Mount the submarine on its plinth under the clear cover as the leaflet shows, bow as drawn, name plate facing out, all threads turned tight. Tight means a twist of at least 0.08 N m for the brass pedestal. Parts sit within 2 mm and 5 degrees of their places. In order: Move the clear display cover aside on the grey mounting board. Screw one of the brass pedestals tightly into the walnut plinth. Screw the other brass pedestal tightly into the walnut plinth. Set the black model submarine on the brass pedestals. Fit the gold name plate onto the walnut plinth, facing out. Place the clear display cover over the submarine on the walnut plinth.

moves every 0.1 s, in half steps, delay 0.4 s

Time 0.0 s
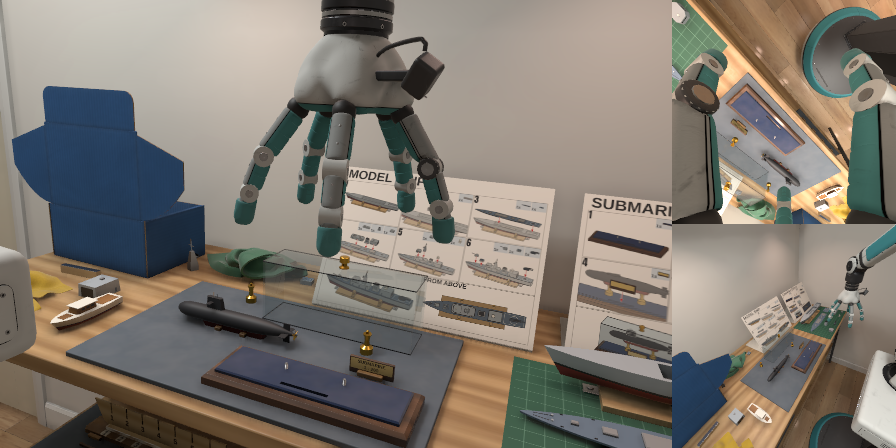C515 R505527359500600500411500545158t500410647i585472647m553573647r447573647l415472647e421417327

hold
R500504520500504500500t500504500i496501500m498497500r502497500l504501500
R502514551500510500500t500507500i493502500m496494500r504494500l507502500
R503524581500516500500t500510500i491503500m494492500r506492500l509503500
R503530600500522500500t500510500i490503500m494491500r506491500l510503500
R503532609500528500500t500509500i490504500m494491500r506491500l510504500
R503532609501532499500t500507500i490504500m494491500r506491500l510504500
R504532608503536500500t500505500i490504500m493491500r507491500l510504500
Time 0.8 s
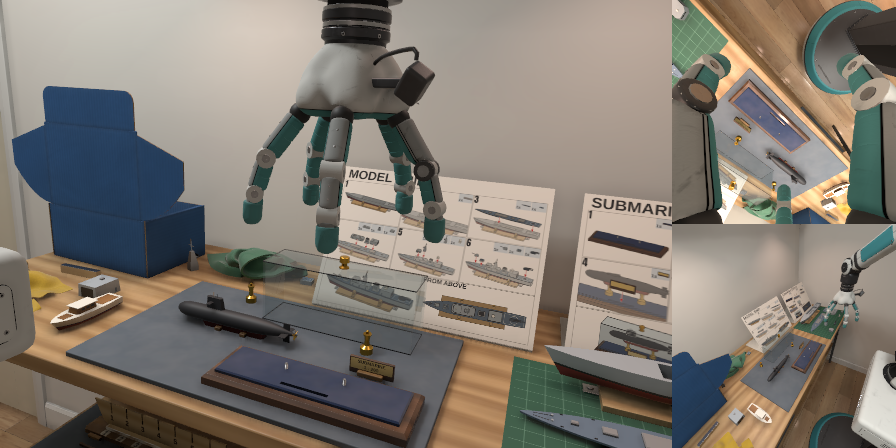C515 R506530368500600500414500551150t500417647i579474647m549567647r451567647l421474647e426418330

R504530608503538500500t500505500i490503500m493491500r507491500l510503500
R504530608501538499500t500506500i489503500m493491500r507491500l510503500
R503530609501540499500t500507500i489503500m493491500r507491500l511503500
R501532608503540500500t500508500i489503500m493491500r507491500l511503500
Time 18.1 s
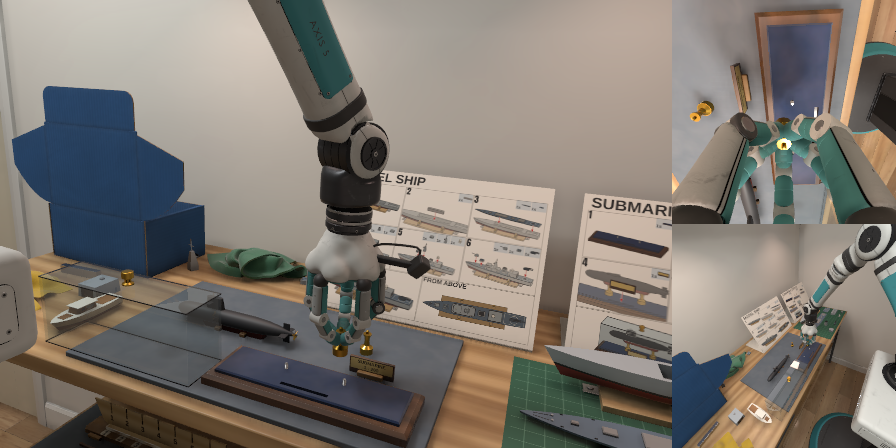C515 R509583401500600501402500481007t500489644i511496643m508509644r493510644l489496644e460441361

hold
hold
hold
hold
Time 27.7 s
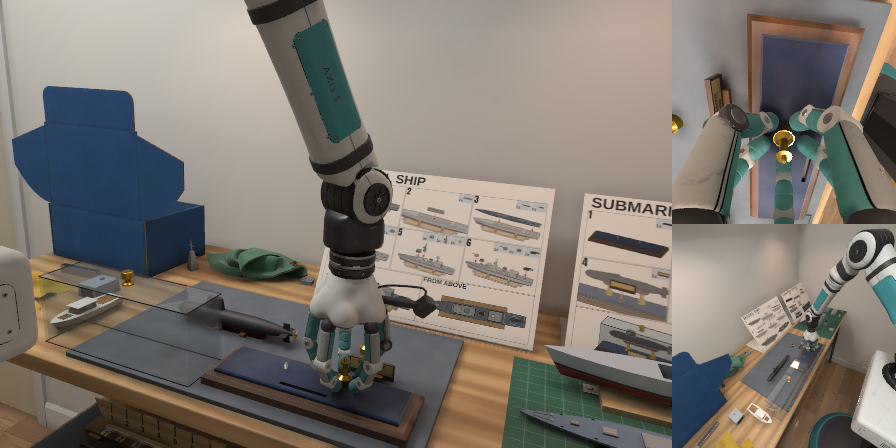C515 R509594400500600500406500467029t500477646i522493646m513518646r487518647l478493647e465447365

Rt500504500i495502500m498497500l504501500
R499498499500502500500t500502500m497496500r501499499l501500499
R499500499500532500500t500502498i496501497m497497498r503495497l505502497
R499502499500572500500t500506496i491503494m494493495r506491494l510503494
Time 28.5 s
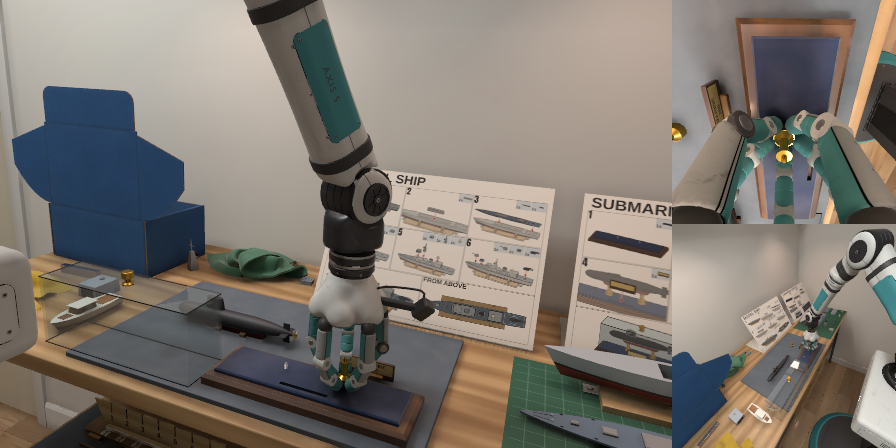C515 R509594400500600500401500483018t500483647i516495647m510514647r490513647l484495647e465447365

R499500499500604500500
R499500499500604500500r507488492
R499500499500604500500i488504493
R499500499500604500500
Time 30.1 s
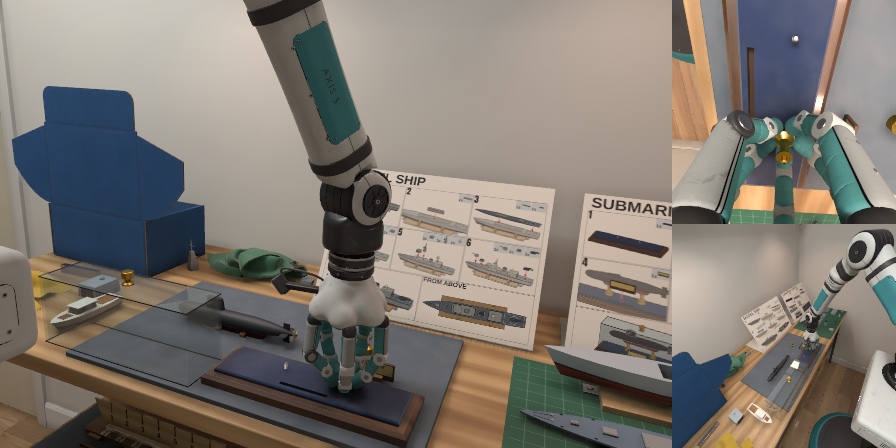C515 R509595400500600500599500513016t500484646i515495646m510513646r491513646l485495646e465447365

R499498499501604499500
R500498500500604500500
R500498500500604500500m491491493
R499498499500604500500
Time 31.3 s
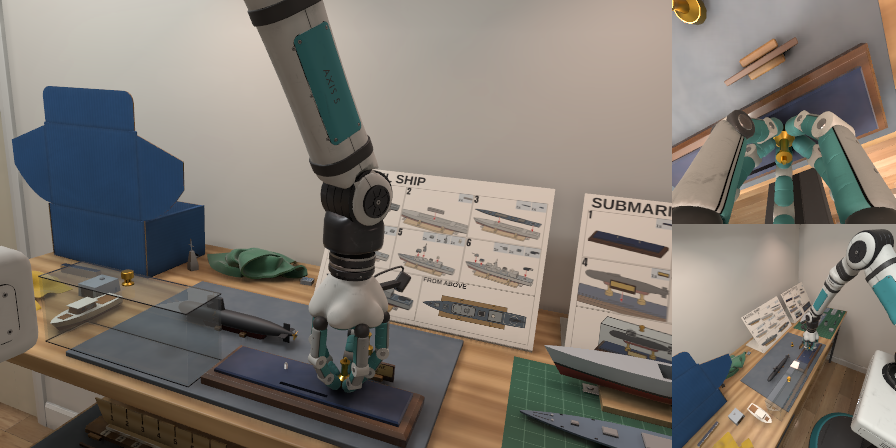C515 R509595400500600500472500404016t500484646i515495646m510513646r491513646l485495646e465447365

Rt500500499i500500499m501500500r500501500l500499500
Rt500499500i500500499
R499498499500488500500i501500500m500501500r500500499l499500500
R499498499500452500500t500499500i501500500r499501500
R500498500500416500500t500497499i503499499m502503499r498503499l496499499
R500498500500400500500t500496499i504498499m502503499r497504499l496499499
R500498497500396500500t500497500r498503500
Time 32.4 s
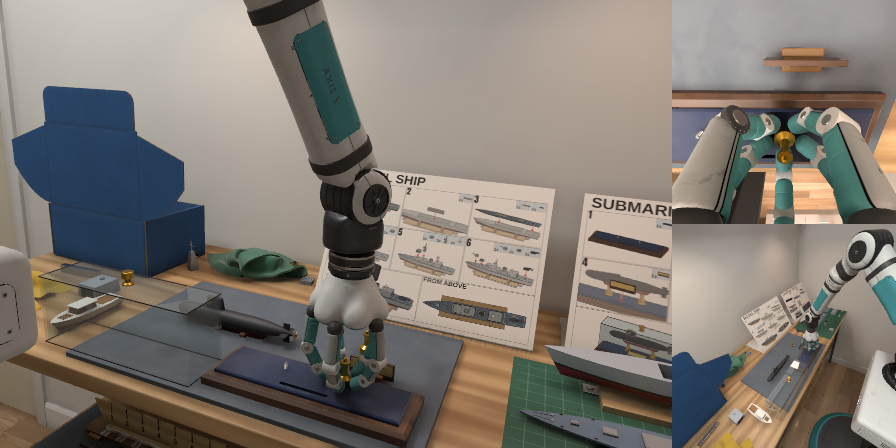C515 R509595400500600500533500406025t500479645i520494645m512517645r488517646l481493646e465447365

R499498499501396499500t500499500
R499498499500396500500
R499498499500396500500m501500500
R500498500500396500500
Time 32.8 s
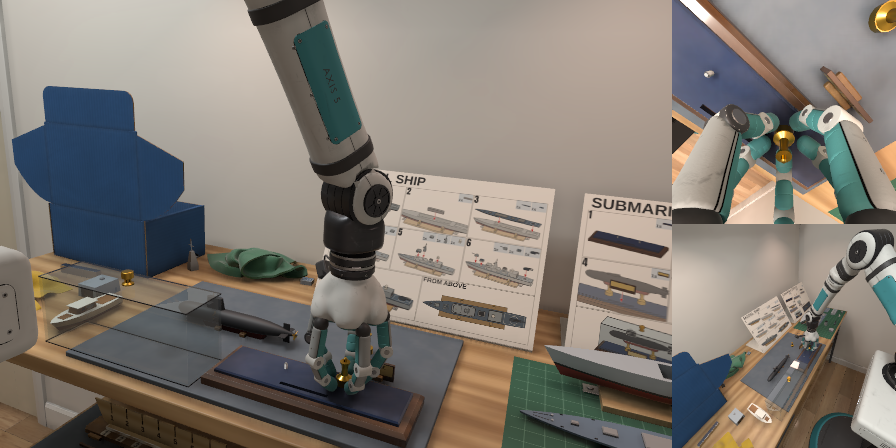C515 R509594400500600500589500455029t500478646i522493646m513518646r487518646l478493647e465447365

R500498497500396500500
R500500497500396500500
R499500499500396500500
R499498499500396500500
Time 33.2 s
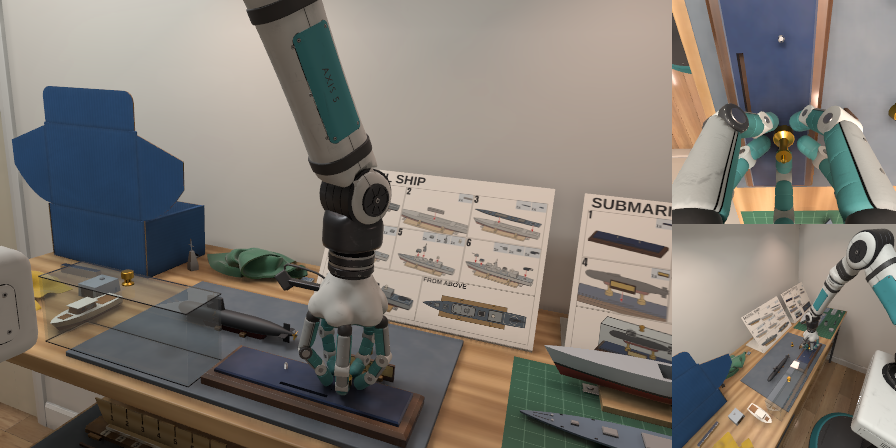C515 R509594400500600500592500539030t500477646i522493646m513518646r486519646l478493647e465447365

R499498499500396500500
R499498499500396500500
R499498499500396500500
R500498500500396500500
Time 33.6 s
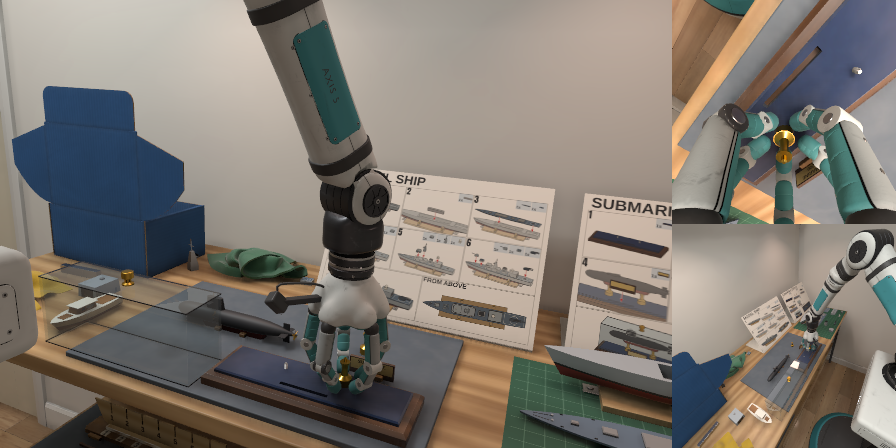C515 R509595400500600500538500592030t500477646i522493646m514518646r486519646l478493647e465447365

R499498499500396500500
R499498499500396500500
R499498499500396500500
R499498499500396500500
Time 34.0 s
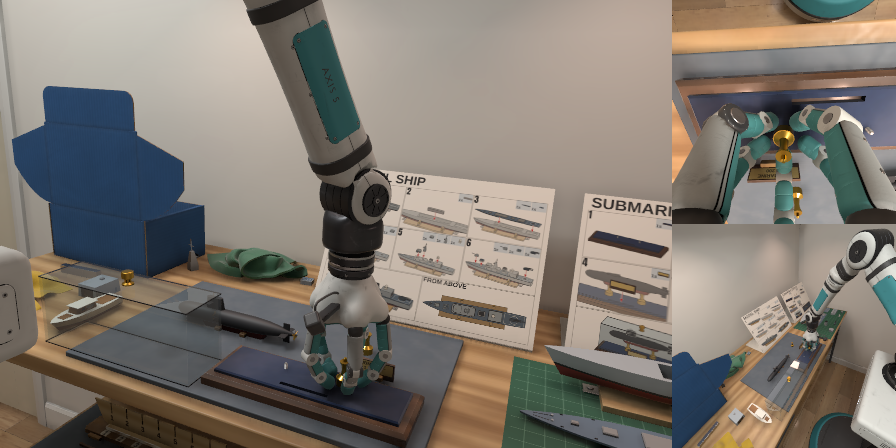C515 R509594400500600500463500593030t500477646i522493646m514518646r486519646l478493647e465447365

R500498497500396500500
R500498497500396500500
R499498499501396501500
R499500499501420501500
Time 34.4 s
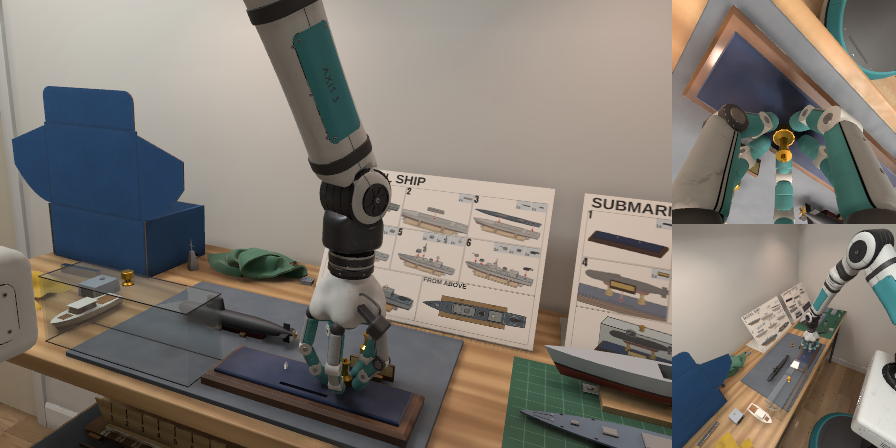C515 R509594400500600500413500550030t500477646i522493646m514518646r486519646l478493647e465447365

R499500499500460500500
hold
hold
hold
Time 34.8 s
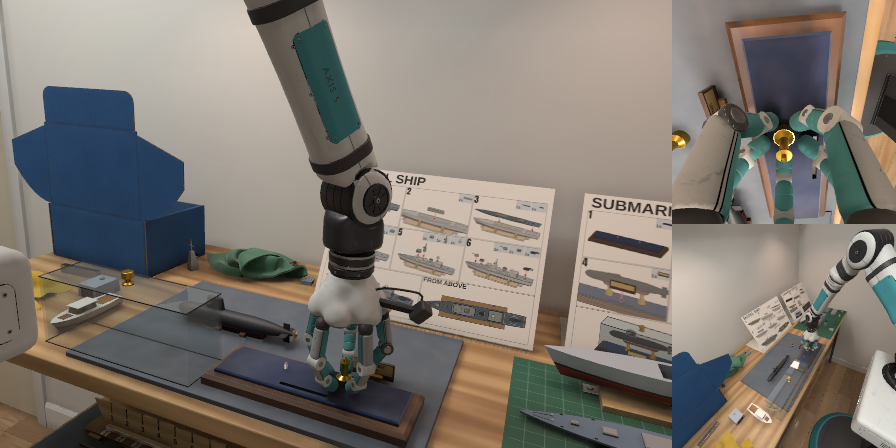C515 R509594400499600500403499477030t500477646i522493646m514518646r486519646l478493647e465447365

Rt500503500i497501500m498498500r502498500l504501499
R501496499t500504500i496501500m497497500r503497500l505502499
Rt500504500i495501500m497497500r503497500l505501500
R499498499t500504500i495501500m497496500r503496500l504501500
Rt500504500i495501500m497496500r502496500l504501500
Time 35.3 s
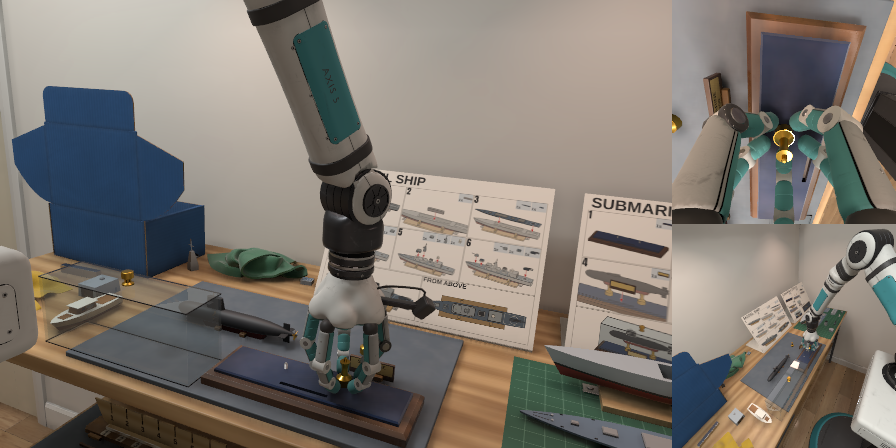C515 R509595400500600500406500467030t500477646i522493646m514518646r486519646l478493647e465447365

R499500499501508499500t500504500i496501500m497496500r502496500l504501500
R499500499501544499500t500502499i496501498m498497498r501498498l503501498
R499500499500582500500t500505497i492503495m495493495r504494495l508503495
R499502499500600500500t500509494i487505491m492489492r507490492l513504492
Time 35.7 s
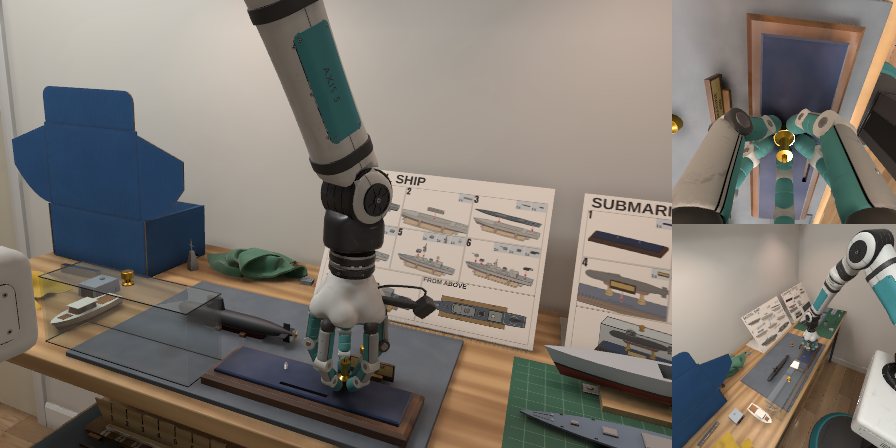C515 R509594400500600500405500467021t500482646i517494647m511515647r490515647l483495647e465447365

R499500499500604500500
R499498499500604500500m493490493r506490494
R499500499500604500500i488505493
R499500499500604500500l512503493
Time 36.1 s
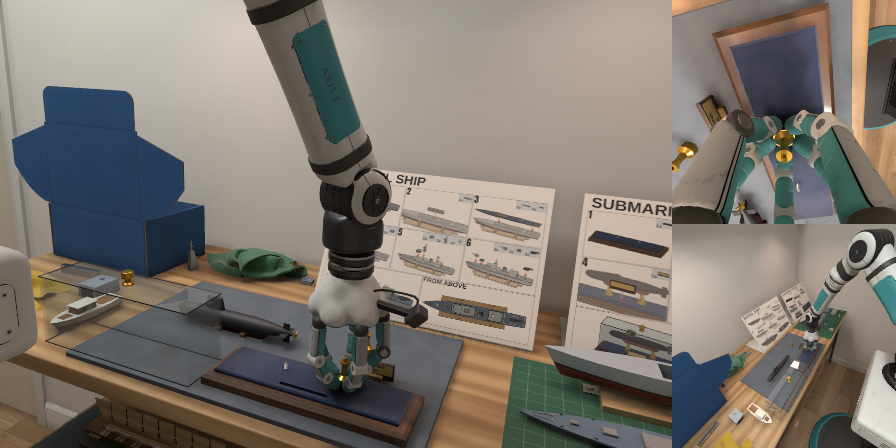C515 R509595400500600500401500517017t500483646i515494646m510513646r491514645l485495646e465447365

R499498499500604500500
R499500499500604500500
R499500499500604500500
R499498499500604500500
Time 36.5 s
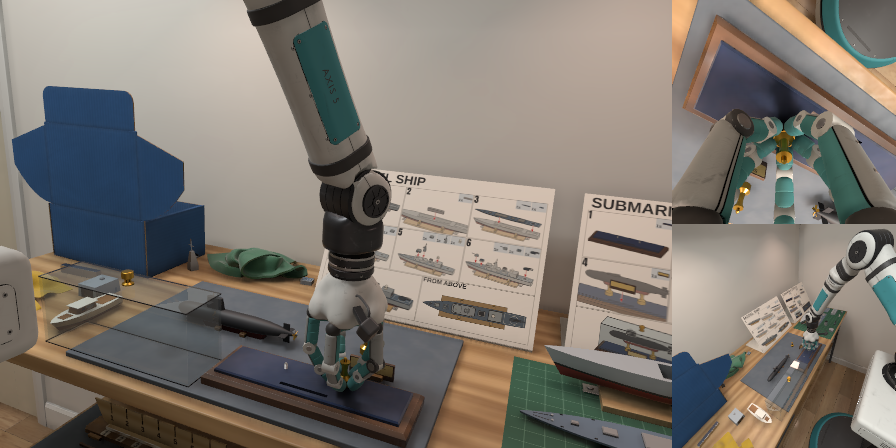C515 R509595400500600500441500581016t500484646i515495646m509513646r491513645l485495646e465447365

R499498499500604500500
R499498499500604500500
R499498499500606500500
R499498499501606499500
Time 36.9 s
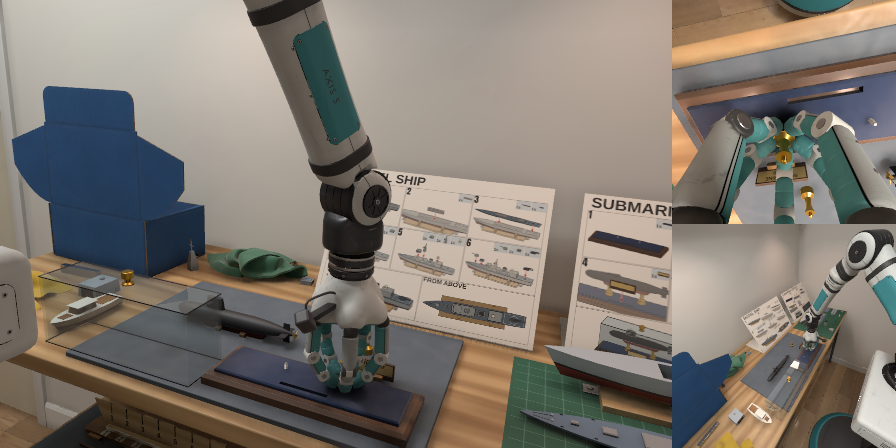C515 R509595400500600500504500600016t500484646i515495646m509513646r491513645l485495646e465447365

R499498499501604499500
R500498500500604500500
R500498500501604501500
R500498500500604500500m494490494r505490495
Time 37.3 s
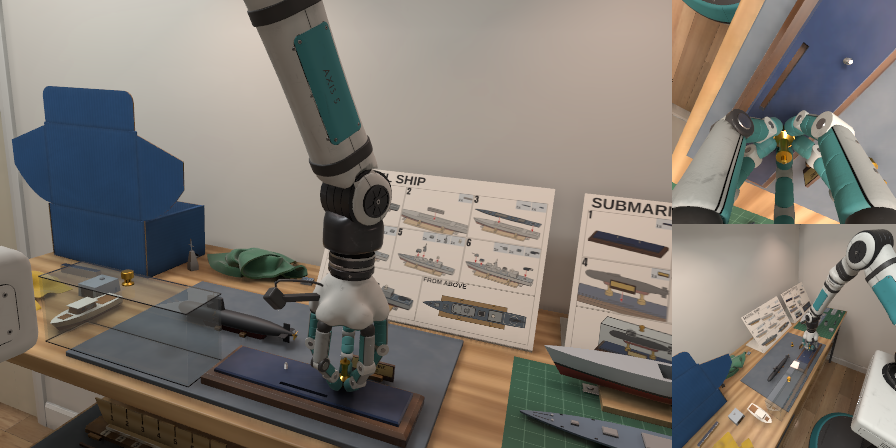C515 R509595400500600500579500561016t500484646i515495646m509513646r491513645l485495646e465447365

R499498499500604500500
R499498499500604500500
R499498499501604499500
R499498499500604500500
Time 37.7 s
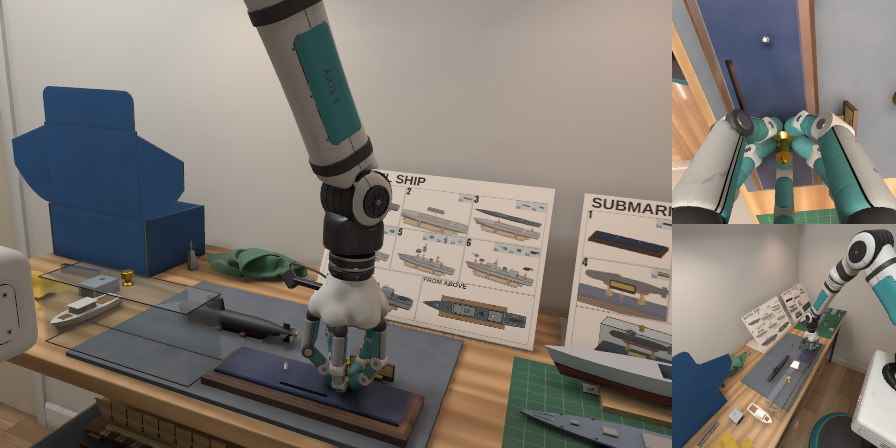C515 R509595400500600500599500489016t500484646i515495646m509513646r491513645l485495646e465447365

R499498499500604500500
R500498500500604500500
R499498499500604500500
R499498499500604500500
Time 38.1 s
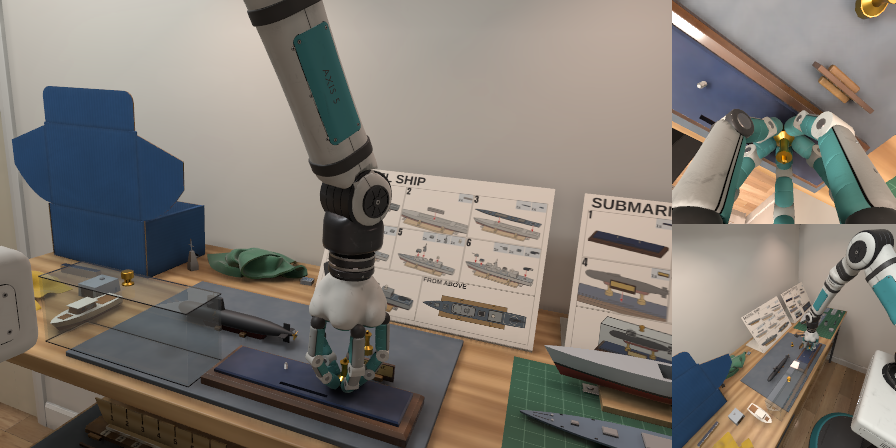C515 R509595400500600500563500423017t500484646i515495646m509513646r491513646l485495646e465447365

R499498499500586500500
R499498499500546500500
Ri489505493m495489493
Rt500505497i493504496m497492496r503494497l508502496
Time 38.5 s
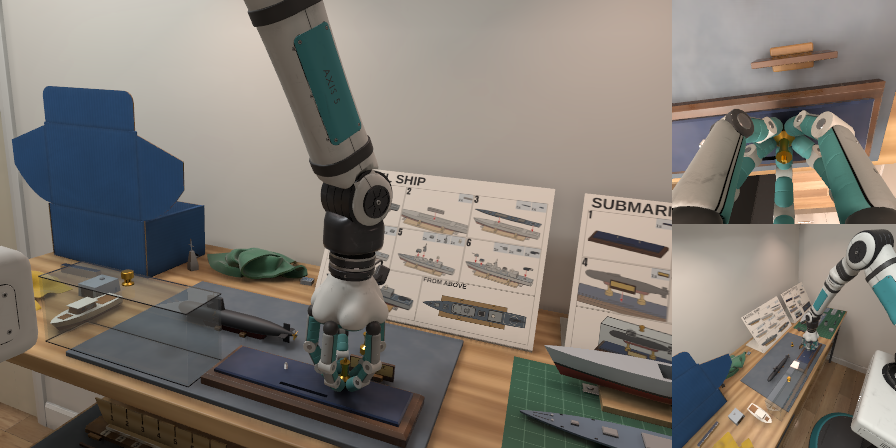C515 R509595400500600500492500400016t500484646i515495646m509513646r491513646l485495646e465447365

hold
Rt500503499i496502498m498496498r501497499l504501498
Rt500501500i499500500m499500500r500499500l501500500
R500498500501498499500t500499500i500500499m500501500r500501500l499500500
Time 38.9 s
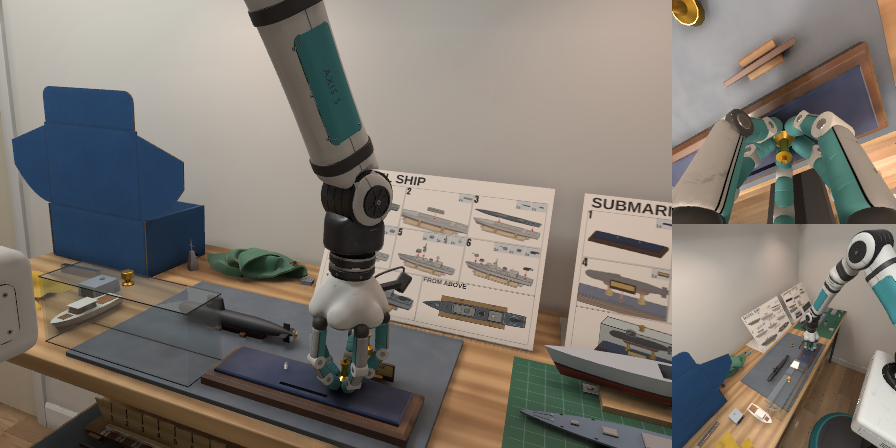C515 R509595400499600500472500404017t500483646i515495646m509513646r491513646l485495646e465447365

Ri500500499r500501500
R499498499500480500500i501500499m501500499r499501499l499500499
R499498499500440500500t500499500m501500500
R499498499500408500500t500497500i503499500m502502500r498502500l497499500
R500498497500396500500m502502499r498502500l496499500
R500498497500396500500l497499500
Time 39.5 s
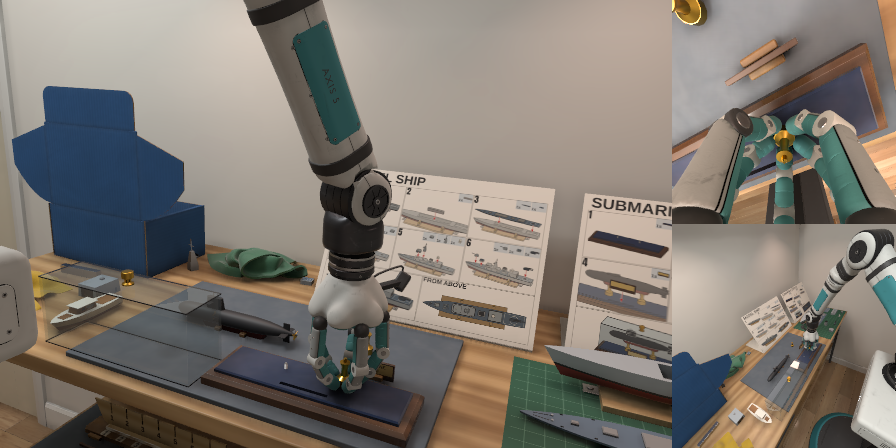C515 R509595400500600500474500403020t500482646i517495646m510515646r490515646l484495646e465447365

R499498499500396500500t500499500i502499500m501502500r499502500l497499500
R499498499500396500500t500499501i502499501m501501501r499502501
R499498499500396500500t500498501m501501501l499500501
R499498499500396500500l499500501
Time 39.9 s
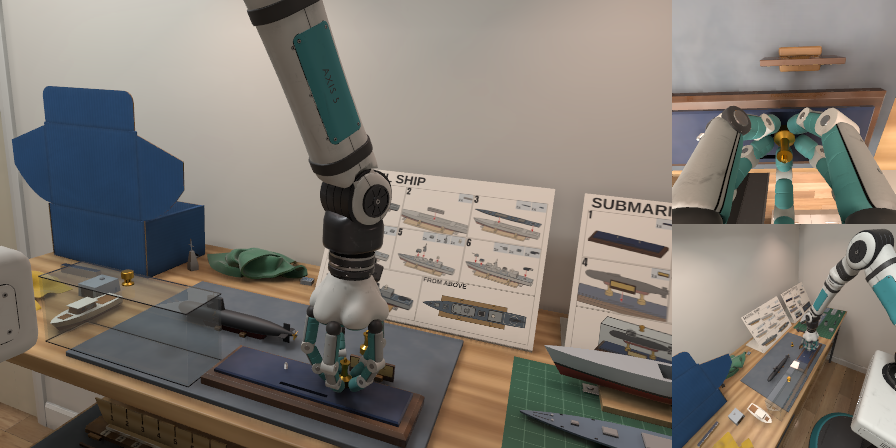C515 R509595400500600500530500405024t500480646i519494646m511516646r489516646l482494646e465447365

R499498499500396500500t500499500i501500500
R501498499500396500500r499500500
R501498499501396501500
R499500499501396501500
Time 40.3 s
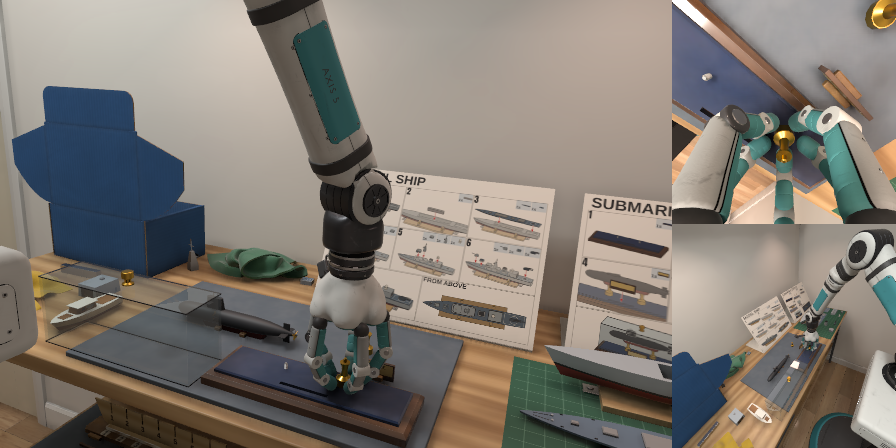C515 R509595400500600500588500452028t500478647i521493646m513518646r487518646l479493646e465447365

R499500499500396500500
R499498499500396500500
R499498499500396500500
R499498499501396499500
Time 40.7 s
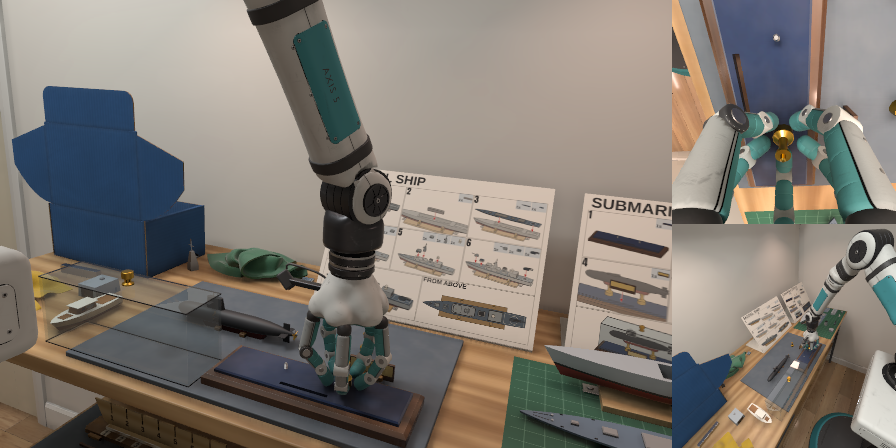C515 R509594400500600500593500536029t500477647i522493646m513518646r487518647l478493647e465447365

R499498499501396499500
R500498497500396500500
R500498497500396500500
R499498499500396500500
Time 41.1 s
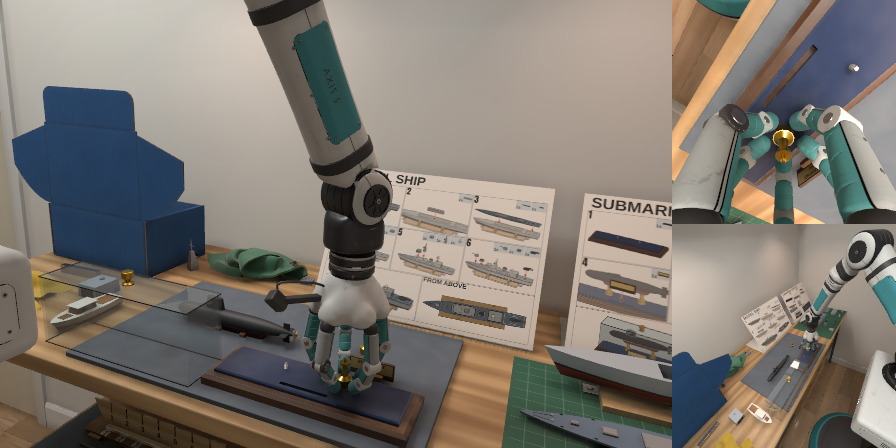C515 R509595400500600500550500586029t500477647i522493646m513518646r486518647l478493647e465447365

R499498499500396500500
R499498499500396500500
R499498499500396500500
R499498499500396500500
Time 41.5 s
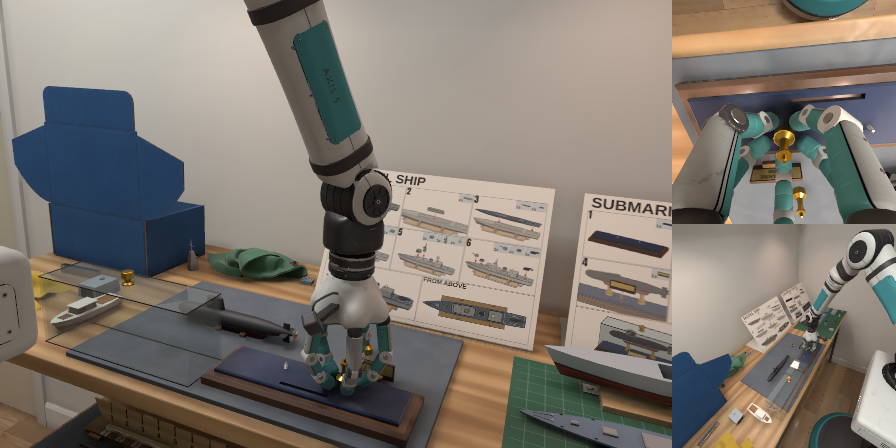C515 R509595400500600500476500597029t500477647i522493646m513518646r486518647l478493647e465447365

R500498500501396499500
R500500500501396499500
R499498499500400500500
R499498499500432500500
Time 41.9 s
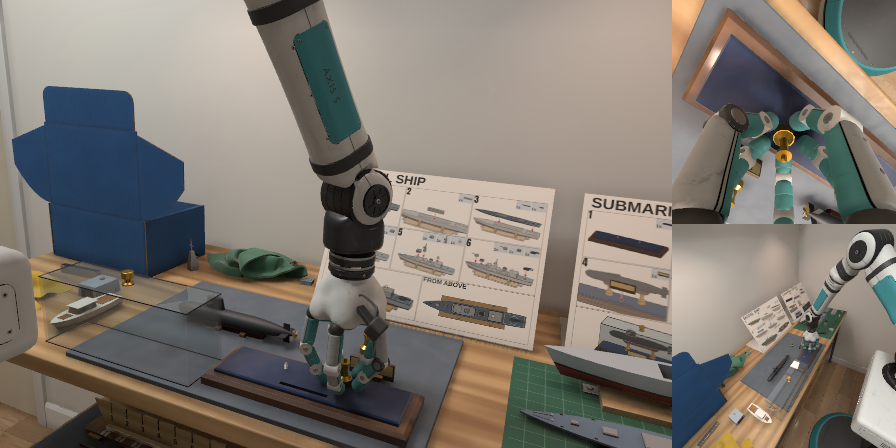C515 R509595400500600500415500553029t500477647i522493646m513518646r486518647l478493647e465447365

R500498497500472500500
R500498497500494500500
hold
Rt500501500i499500500r501499500l501500500
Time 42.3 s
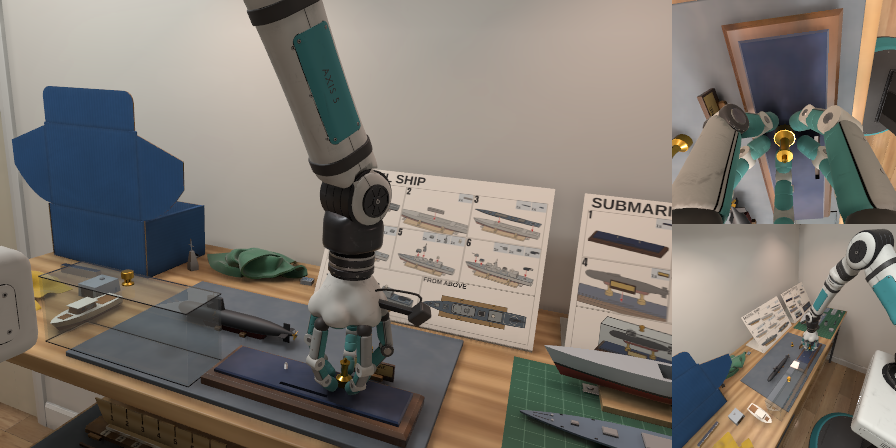C515 R509595400500600500404500473029t500477647i522493646m513518646r486518647l478493647e465447365

Rt500505500i496501500m498497500r503497500l505501500
Rr503496500
Rt500505500i495501500m498496500r503496500l505502500
Rt500505500i495502500m498496500r503496500l505502500
R499500499i495502500m497496500r503496500
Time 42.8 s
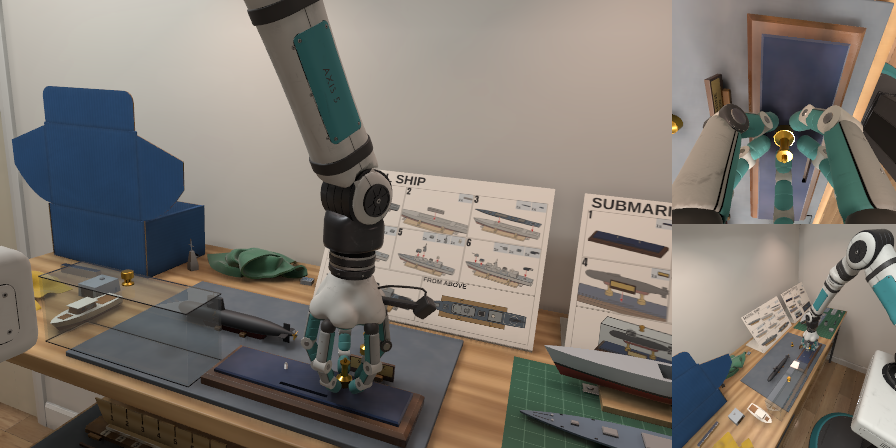C515 R509594400500600500406500467029t500478647i522493646m513518646r487518647l479493647e465447365

R499500499500504500500t500501499i499501499m499500500r501498499l502501499
R499500499500536500500t500504497i494502496m496495497r504494496l506502496
R499500499500576500500t500508495i490503493m494491493r508490492l511504493
R499500499500598500500i489504494m493491494r508489493
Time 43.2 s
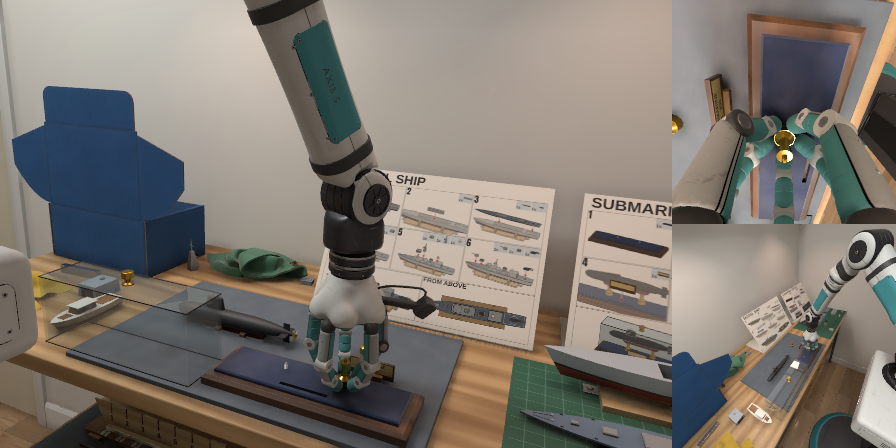C515 R509594400500600500406500467019t500483647i517494647m511515647r489515647l484495647e465447365

R499500499500604500500t500509495i488505493m493491493l512503493
R499500499500604500500i488506493m492491494r507489493
R499500499500604500500l512502493
R499500499500604500500
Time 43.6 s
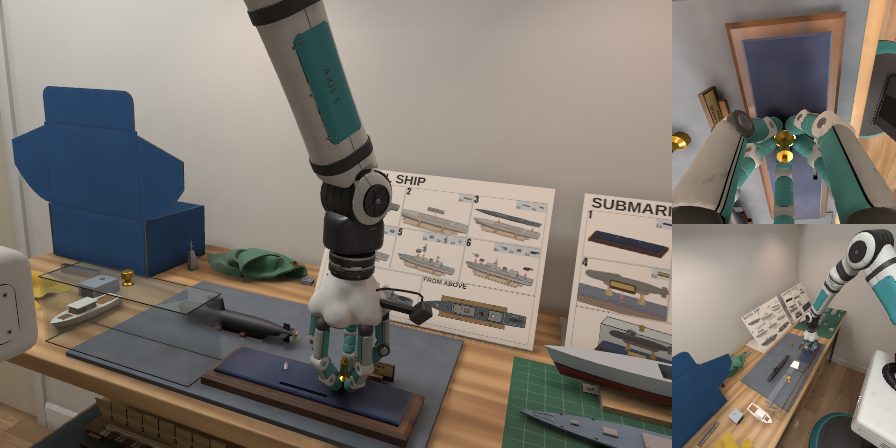C515 R509595400500600500400500504017t500484646i515494646m510513646r491513646l485496646e465447365

R499500499500604500500
R499500499500604500500
R499500499500604500500
R499498499500604500500
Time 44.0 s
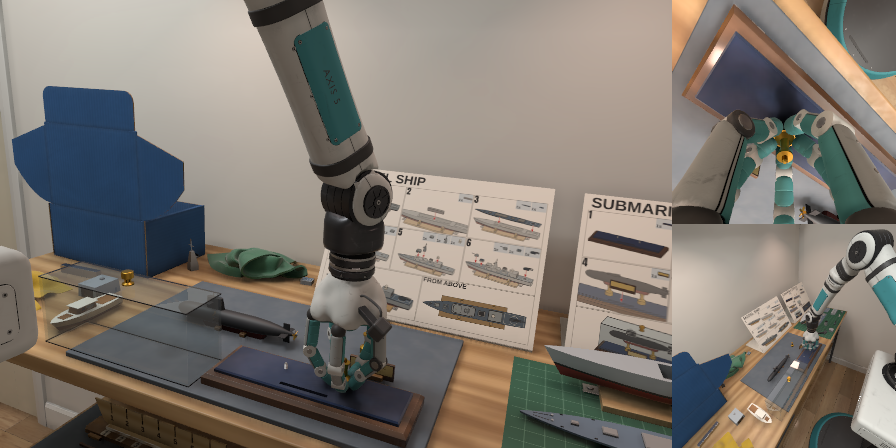C515 R509595400500600500431500572016t500484646i515494646m510513646r491513646l486496646e465447365

R499498499500604500500i489507494l512502494
R499500499500604500500
R499500499500604500500
R499498499500604500500
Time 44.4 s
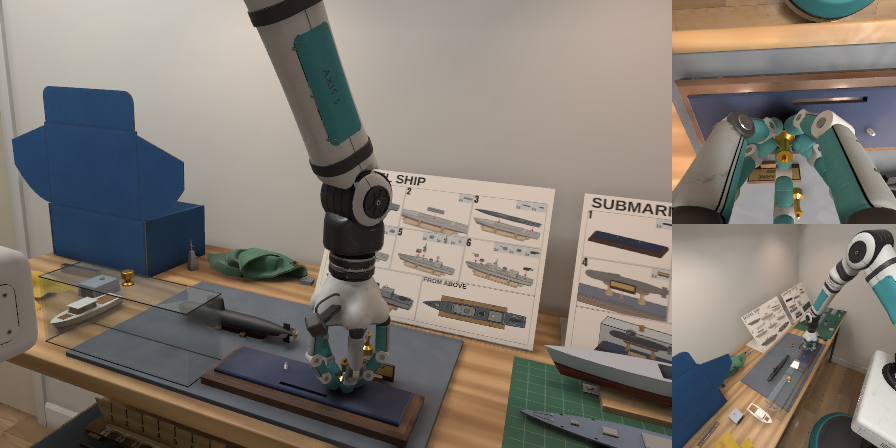C515 R509595400500600500491500600016t500484646i515494646m510513646r490513646l485496646e465447365

R500500500500606500500
R500500500500606500500
R500498500500604500500
R499500499500604500500
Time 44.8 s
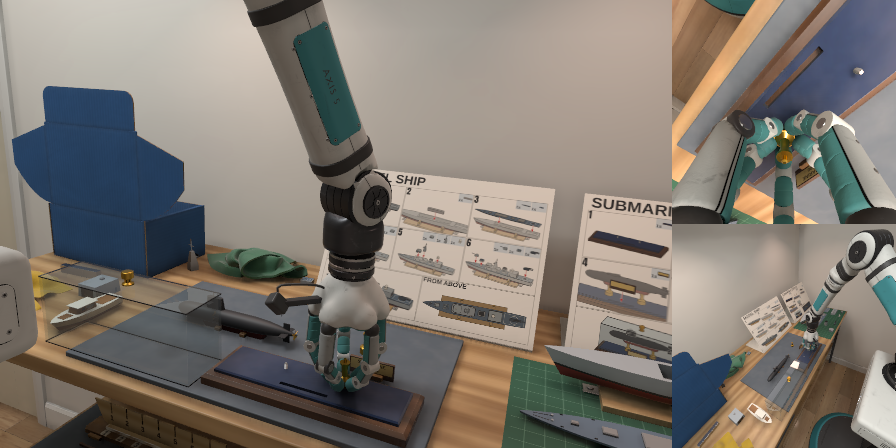C515 R509595400500600500563500578016t500484646i515494646m510513646r490513646l485495646e465447365

R499500499501604499500
R499498499501604499500i489507493r508490493l513501493
R500498500500604500500
R500500500500604500500
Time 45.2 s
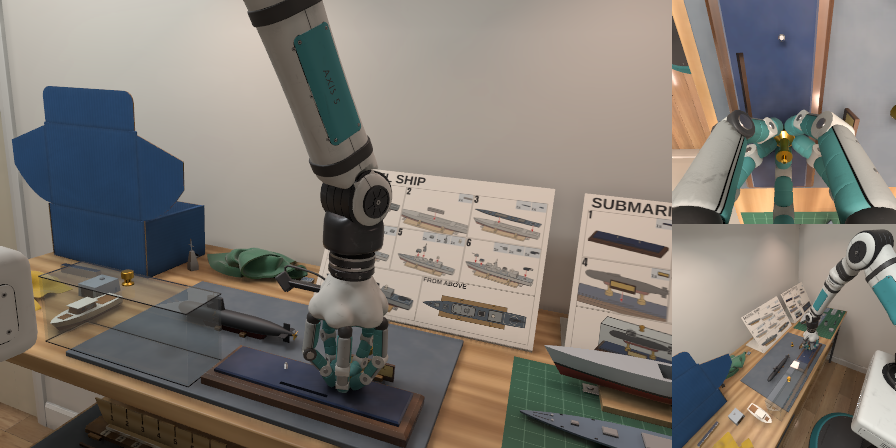C515 R509595400500600500599500512016t500484646i515494646m510513646r490513646l485495646e465447365

R500498497500604500500
R500498497500604500500
R500500497500604500500
R499498499500604500500
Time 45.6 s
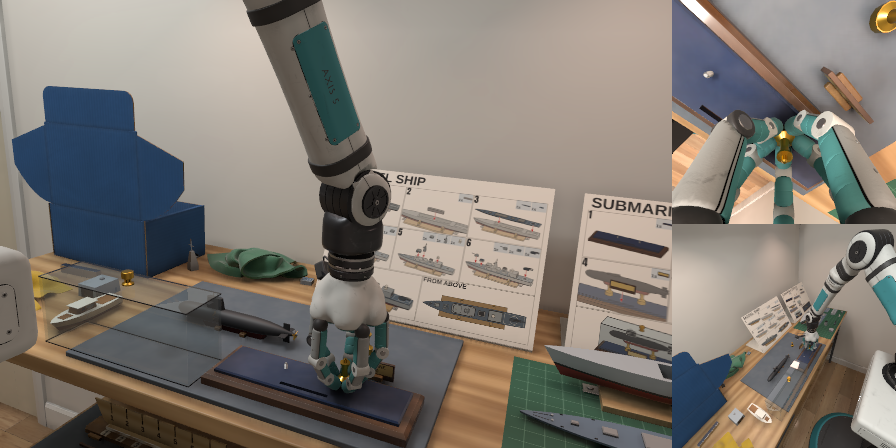C515 R509595400500600500573500432016t500484646i515495646m509513646r490513646l485495646e465447365

R499498499500592500500
R500498497500554500500
hold
Rt500508496i490506494m494492494r508491493l511502494
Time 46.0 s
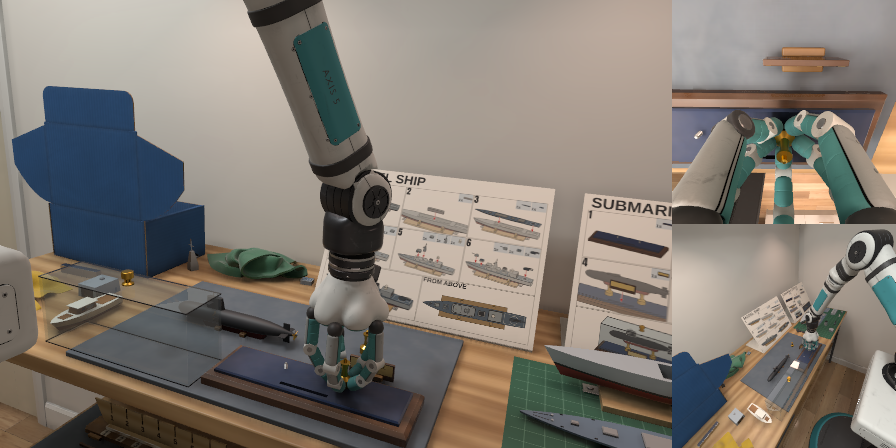C515 R509595400500600500515500401016t500484646i515495646m509513646r490513646l485495646e465447365

hold
Rt500504498i494503497m497495497r505495497l506501497
Rt500501499i499501499m499499499r501499499l502500499
Rt500499500i501500500m500500501r499500500l500499500
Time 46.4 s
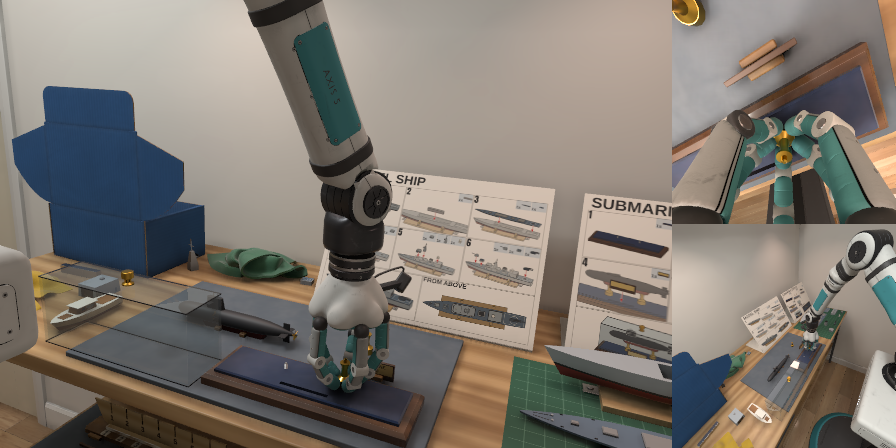C515 R509595400500600500472500404016t500484646i515495646m509513646r490513646l485495646e465447365

R499498499500498500500m500501500l499500500
R499498499500486500500i501500500m501501500r500501500
R499498499500448500500t500499500r500501500
R499498499500412500500t500496500i504499500m502503500r498503500l497499500
R499498499501398499500t500496499m502503500r498503500l496499499
R499498499501396499500
R500498497500396500500t500499500r499502500l497499500
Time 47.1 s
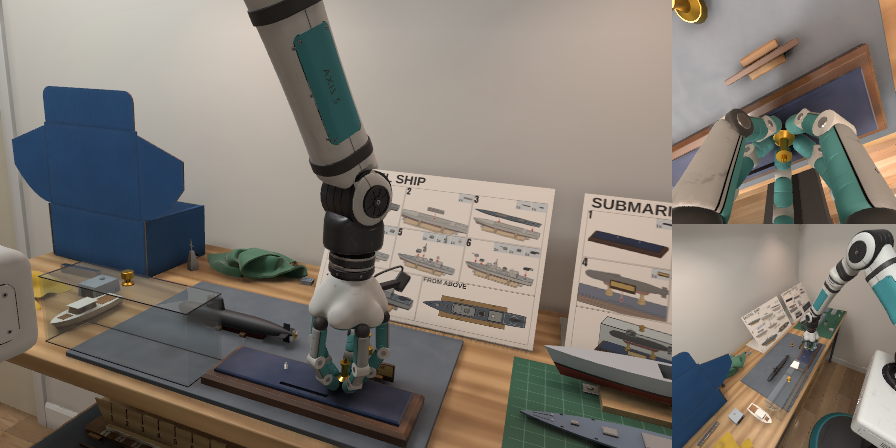C515 R509595400500600500481500402020t500482646i517494646m510515646r488514647l483494647e465447365

R501498499500396500500t500499501i501500500m501501500
R500498500500396500500i501500500r500501500
R499498499500396500500r500501500
R499498499500396500500l499500500
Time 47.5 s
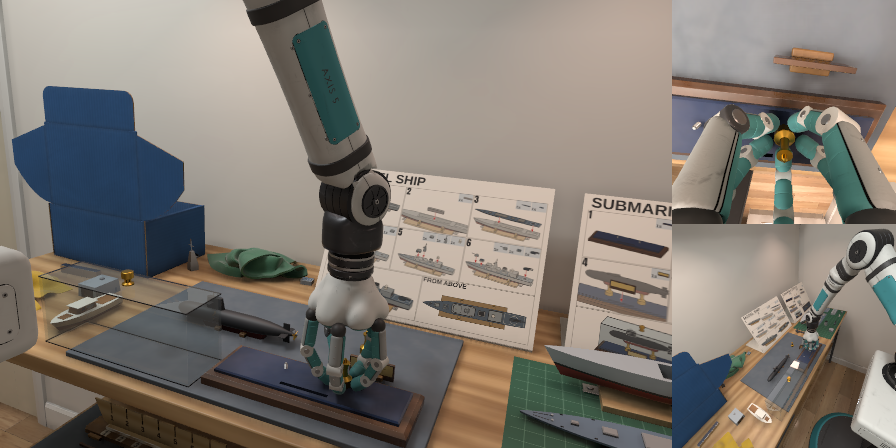C515 R509595400500600500553500415027t500478646i520493646m512517646r487517647l480493646e465447365

R499498499500396500500
R499498499500396500500
R499498499500396500500
R500498497500396500500
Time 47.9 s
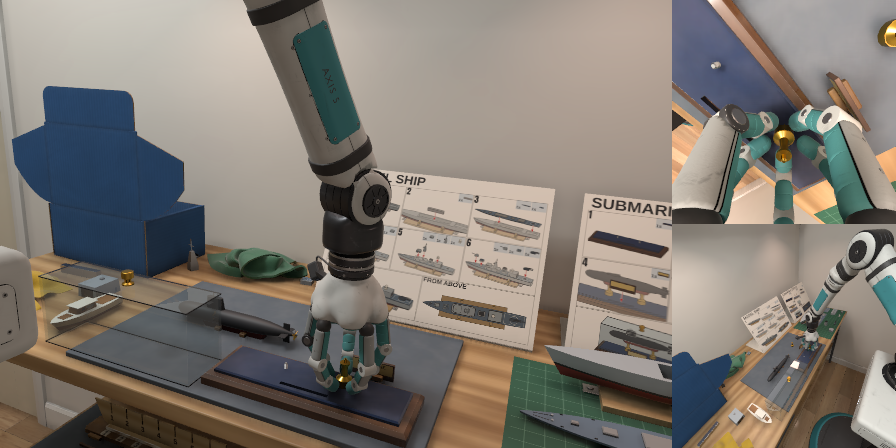C515 R509595400500600500597500476029t500477647i521493646m513518646r487518647l479493646e465447365

R500498497500396500500
R499498499500396500500
R500500500500396500500
R500500500500396500500
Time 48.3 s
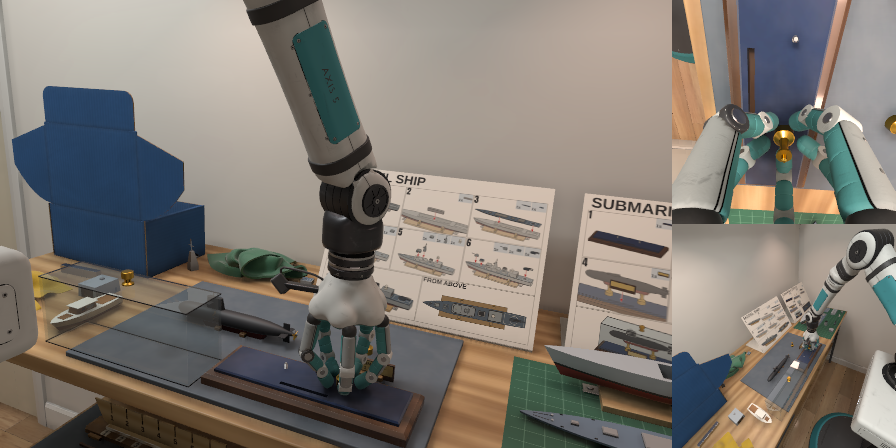C515 R509595400500600500586500550029t500477647i521493646m513518646r487518647l478493646e465447365

R499498499500398500500
R499498499500396500500
R499498499500396500500
R499498499500396500500
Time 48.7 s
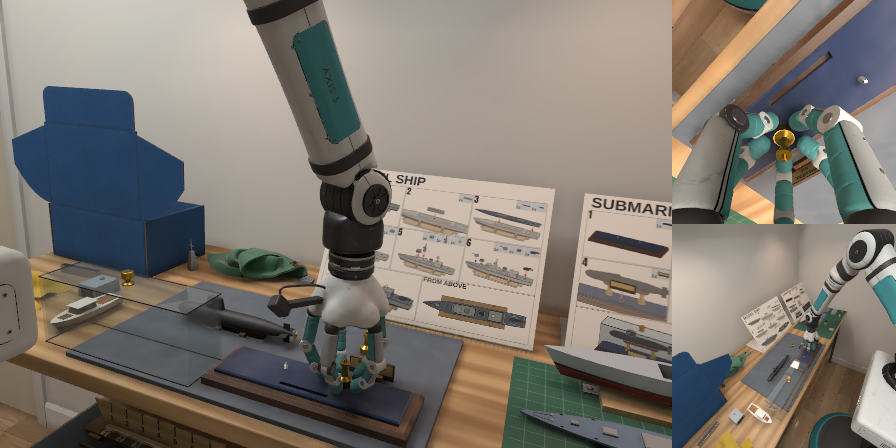C515 R509595400500600500527500596029t500477647i521493646m513518646r487518647l478493646e465447365

R499498499500396500500
R499498499500396500500
R500498497501396499500
R500498497501396499500
